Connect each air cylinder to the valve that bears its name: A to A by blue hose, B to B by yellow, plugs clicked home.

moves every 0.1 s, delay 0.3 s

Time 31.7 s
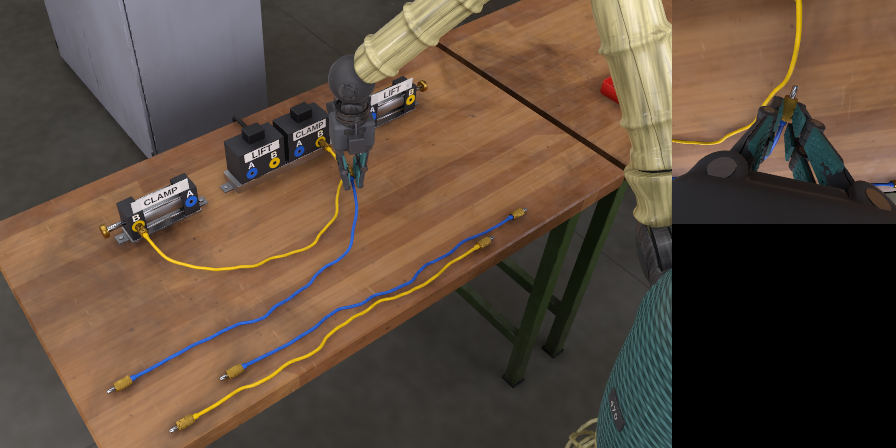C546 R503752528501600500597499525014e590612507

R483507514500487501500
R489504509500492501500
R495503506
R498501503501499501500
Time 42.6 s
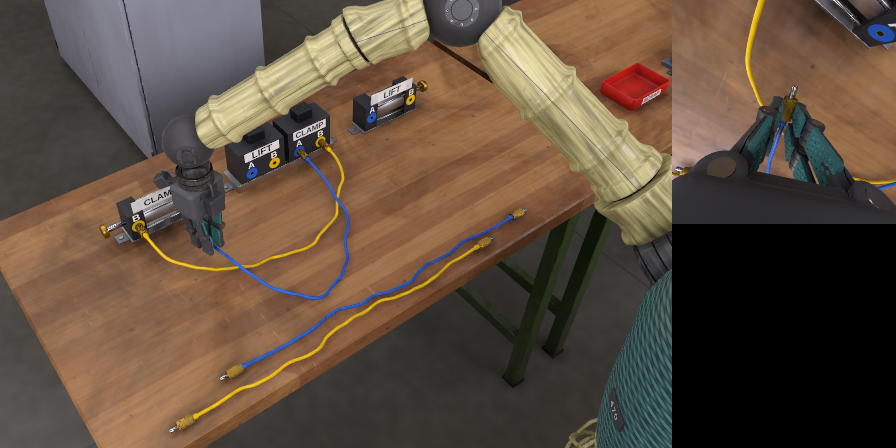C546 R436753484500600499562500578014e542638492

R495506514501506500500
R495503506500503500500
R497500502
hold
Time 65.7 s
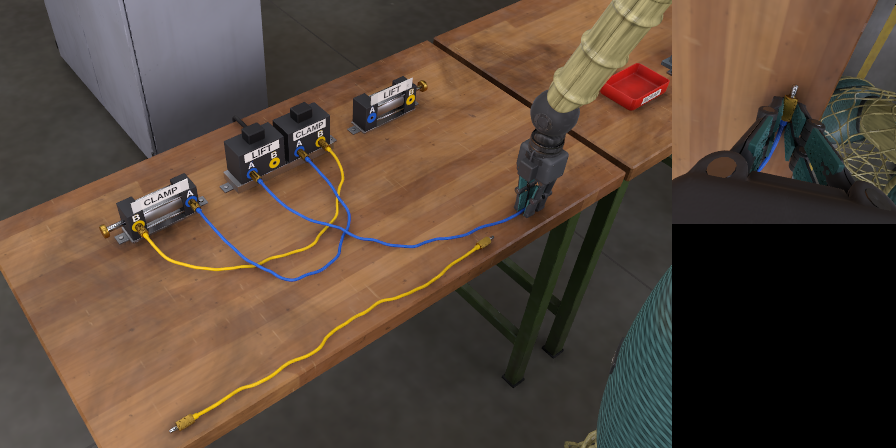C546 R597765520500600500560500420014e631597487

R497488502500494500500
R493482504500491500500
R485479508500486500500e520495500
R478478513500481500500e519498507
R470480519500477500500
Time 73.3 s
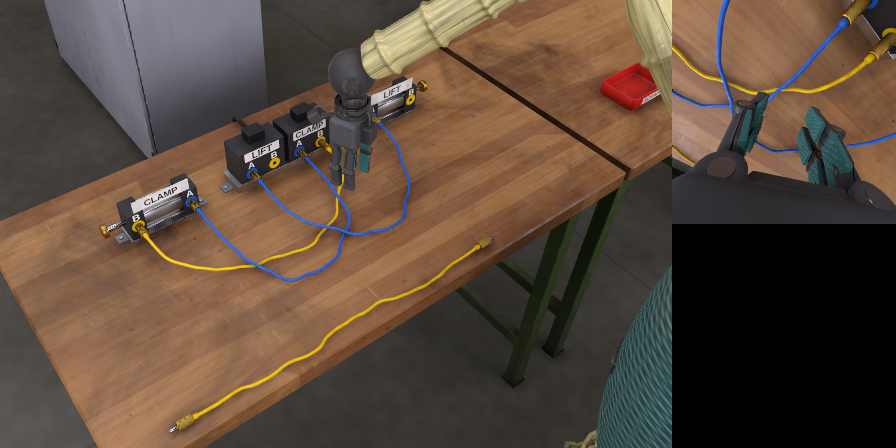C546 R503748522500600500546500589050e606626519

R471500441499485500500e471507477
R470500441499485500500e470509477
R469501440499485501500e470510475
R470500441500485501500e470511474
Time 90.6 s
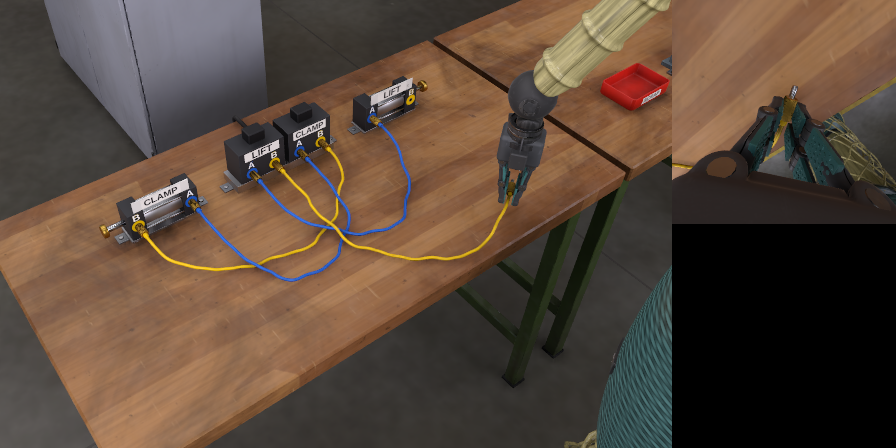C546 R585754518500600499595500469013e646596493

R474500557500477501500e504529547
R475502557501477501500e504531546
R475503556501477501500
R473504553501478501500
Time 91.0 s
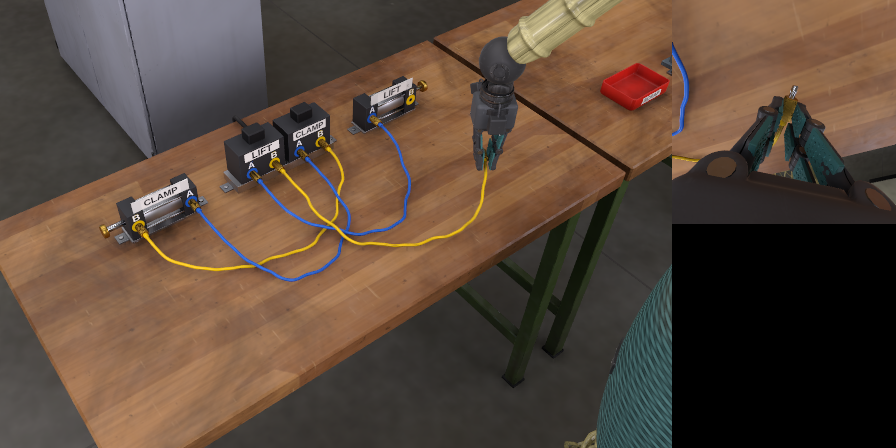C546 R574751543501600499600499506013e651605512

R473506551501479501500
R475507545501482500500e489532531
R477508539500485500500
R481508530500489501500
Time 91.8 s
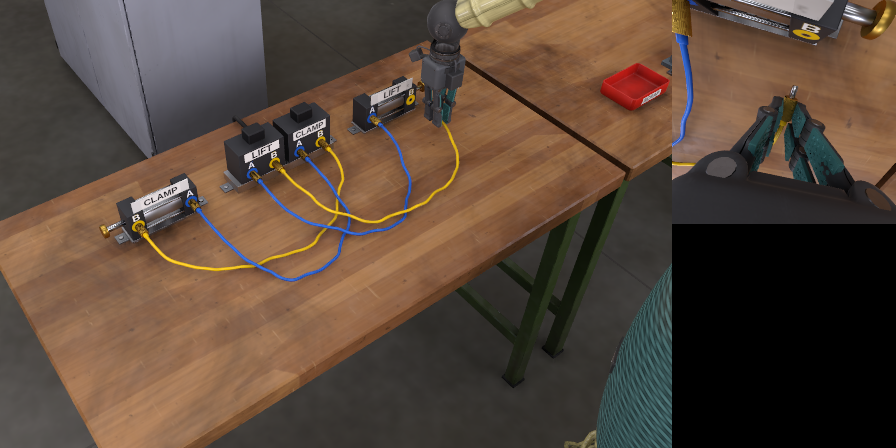C546 R555756584501600499583500556013e647632543

hold
hold
hold
R498499502
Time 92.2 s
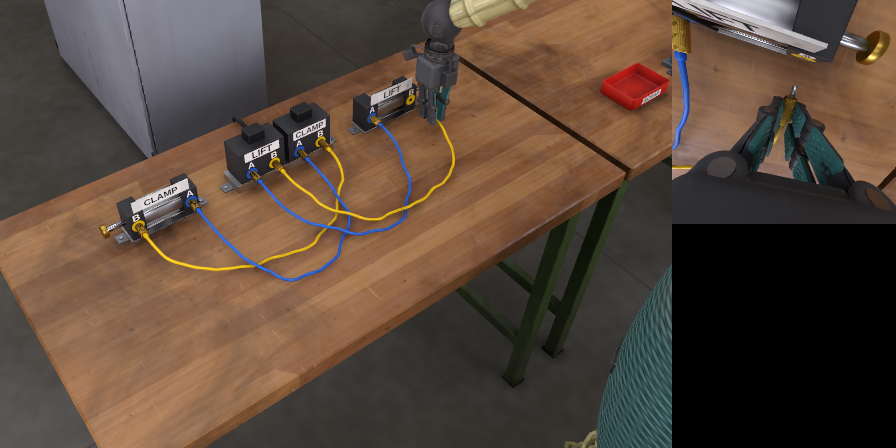C546 R552757587500600500581500559013e645635545

R495499505
R493499507
R493499508
R493498508
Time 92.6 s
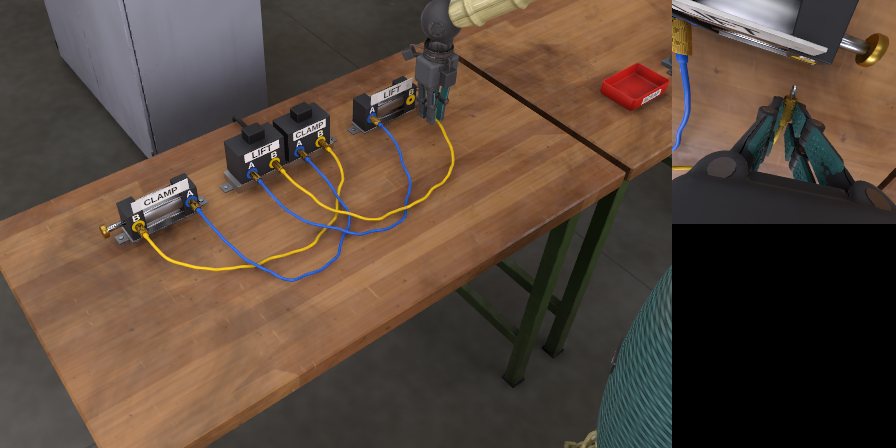C546 R552757587500600500581500559013e644635545

R494499507
R495499506
R495499505
R496499504
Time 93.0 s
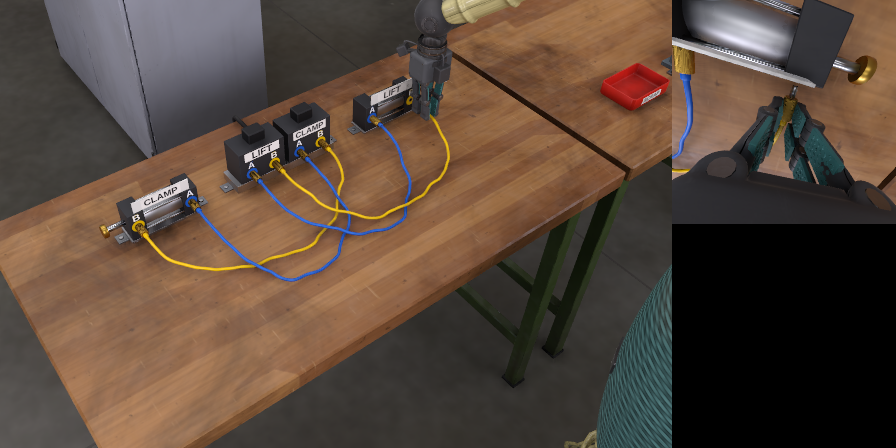C546 R549757591500600500581500559013e642637546

R497499503
hold
hold
hold
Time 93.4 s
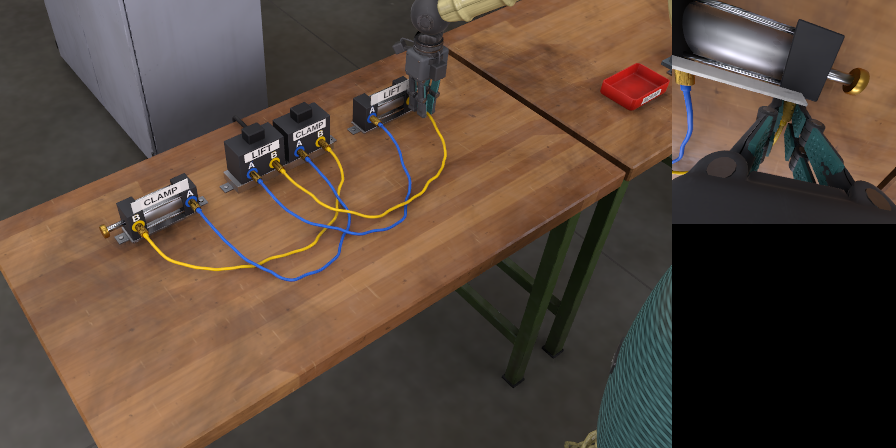C546 R547757593500600499581500558013e640638546

R496500505e500504503
R494500508
R493500509
R492500510
R492500510
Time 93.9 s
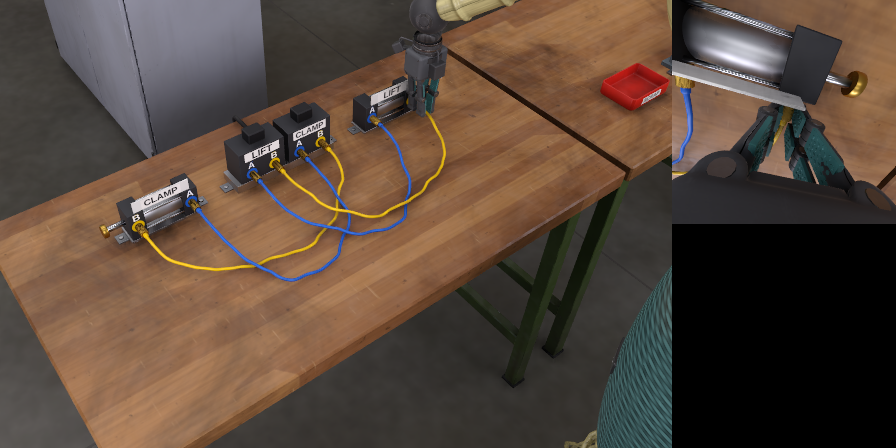C546 R547757594501600499581500558013e639639547

R493500509
hold
hold
R496499504
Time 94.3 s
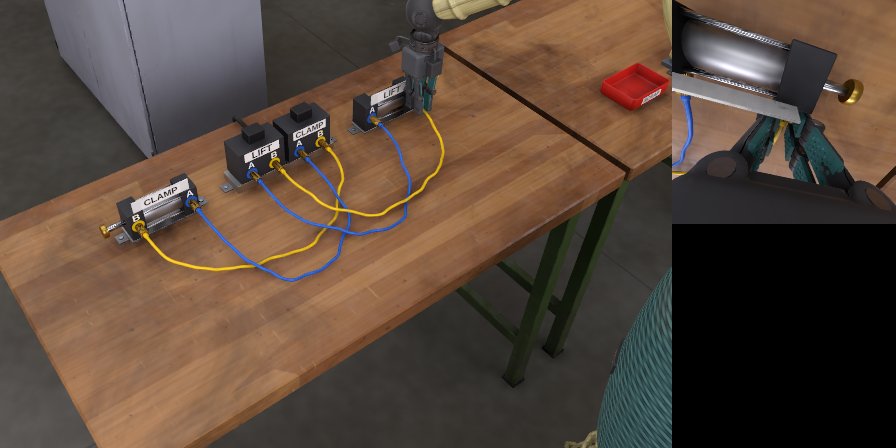C546 R546757595502600498581500559014e638641548

R499499501
R500499499502500502500
R501499497
hold
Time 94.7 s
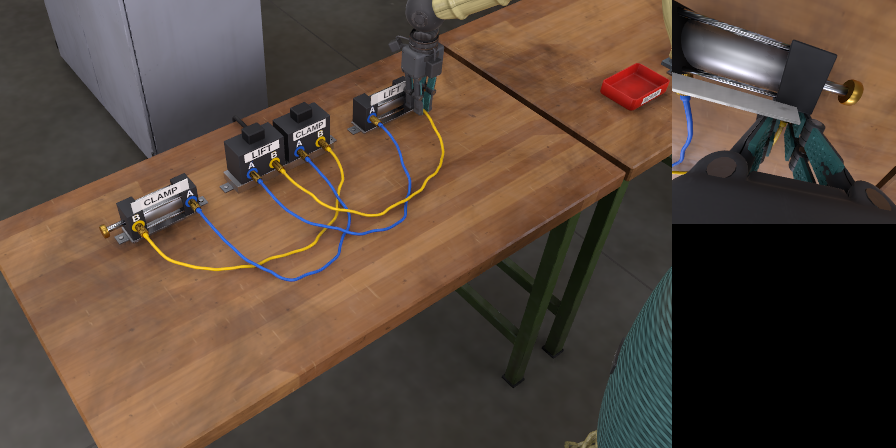C546 R546757595501600498581500559013e637641548

R502498497
hold
hold
R501498498500500500520
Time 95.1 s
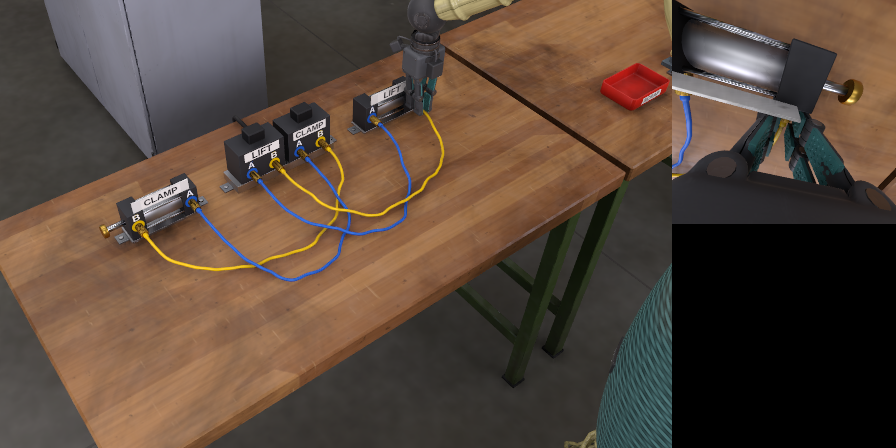C546 R546757595500600500581500559013e639640547

R501498499
R501496499
R501495498
R502490494
R505484490
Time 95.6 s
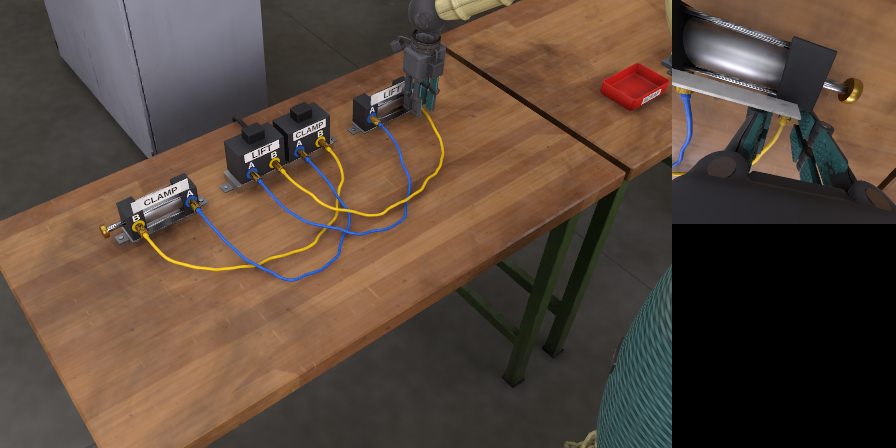C546 R546757595500600500581500559034e639639547

R509477485e517486492
R513472481e522483490
R517469477e526479486
R519468474500500499540e527477484
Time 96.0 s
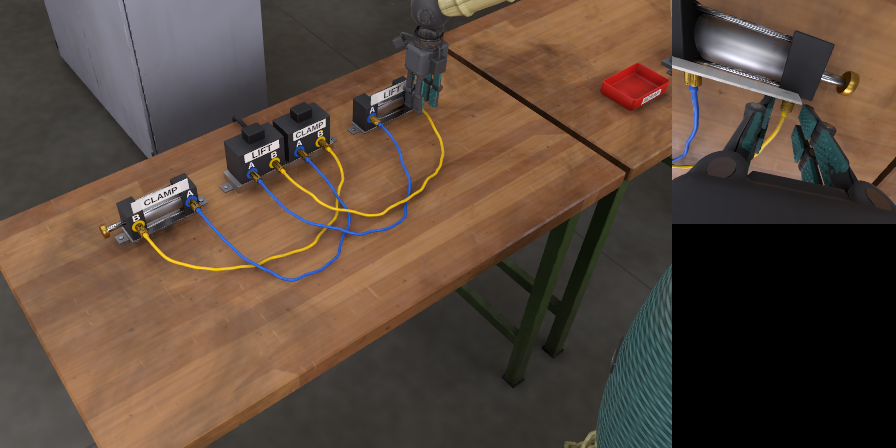C546 R547753593500600500581500559034e641636545

R520470473500500499540
R519474474500500500540
R516480478500500500540
R513485483499500499538
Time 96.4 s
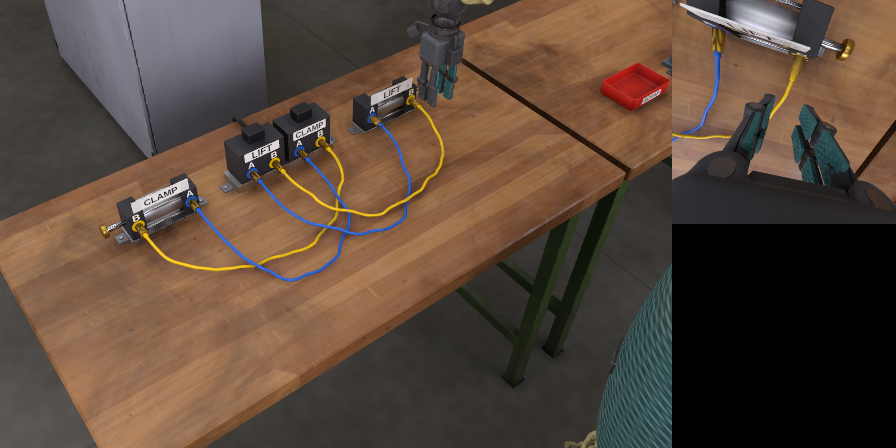C546 R554740584500600500581500559040e652628540

R508490488
R504495493
R502498497
hold
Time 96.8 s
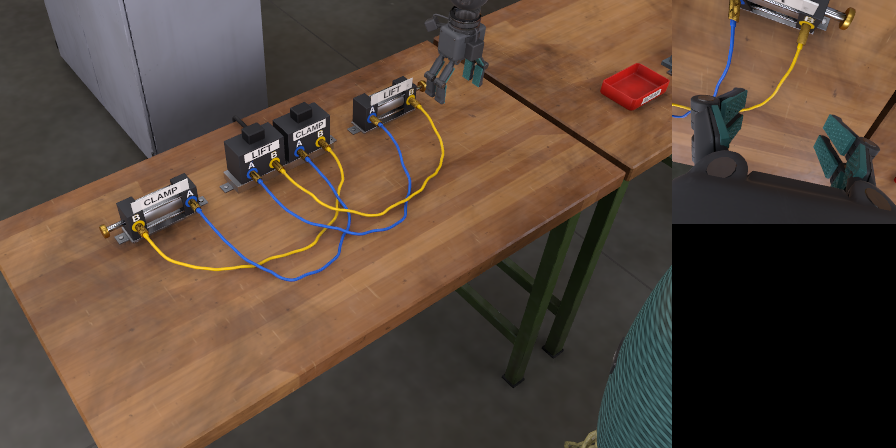C546 R561731574499600500581500559107e661621533

hold
hold
hold
hold
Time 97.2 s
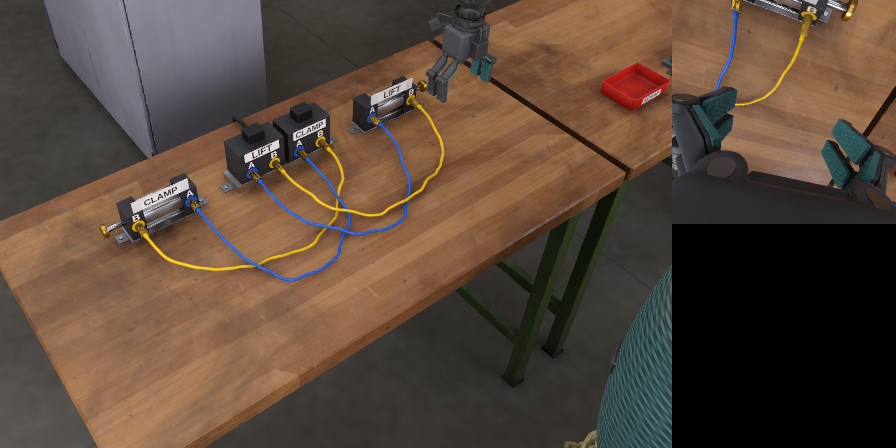C546 R562730572500600500581500559112e663620532

hold
hold
hold
hold
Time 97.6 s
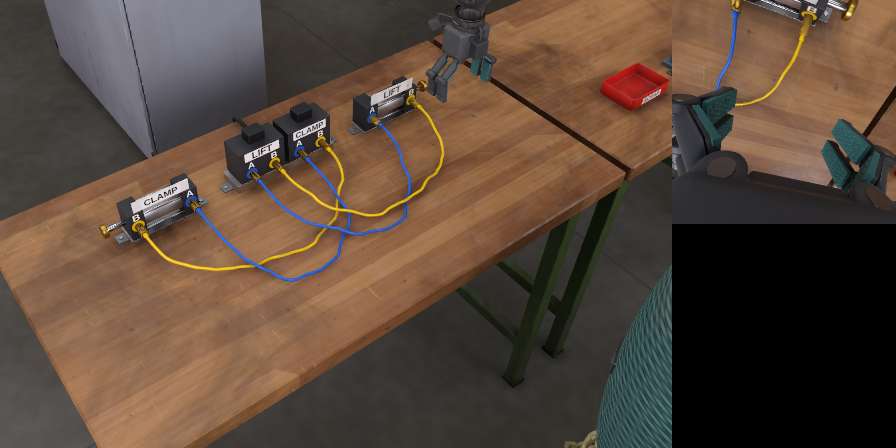C546 R562730572500600500581500559112e663620532

hold
hold
hold
hold
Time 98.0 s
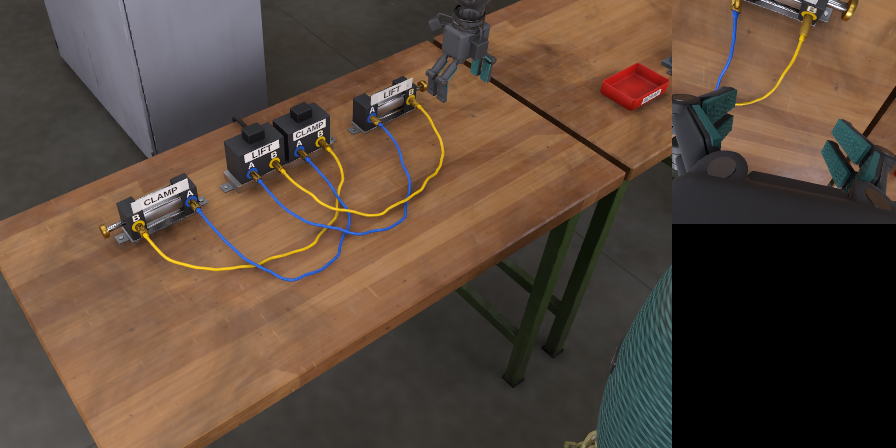C546 R562730572500600500581500559112e663620532

done
